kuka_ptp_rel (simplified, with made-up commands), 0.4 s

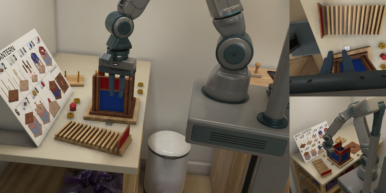R joints 3 22 27 129 -18 33 -51, 414 132 161, 0 0 -100, 100 -2 0, 19. Torso joints 549. Base. Camera 171 1045 619, 14 -89 -44, -98 -20 8

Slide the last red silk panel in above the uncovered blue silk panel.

PTP_REL {A1 -16.40, A2 6.21, A3 -6.65, A4 3.09, A5 -5.79, A6 -9.80, A7 19.83}
